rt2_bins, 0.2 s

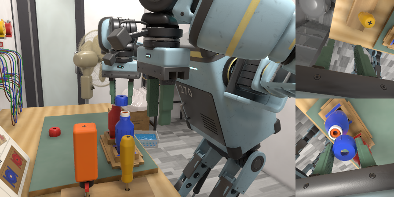R 427 83 206, -1 -1 -100, 91 -42 0, 41. L 431 365 256, -1 1 -100, 5 -100 -1, 39. Base. Camera 593 705 383, -37 -90 -25, -93 37 5

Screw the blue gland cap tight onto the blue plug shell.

0 124 142 121 129 128 138 172 128 128 128 128 128 128 165 128 128 128
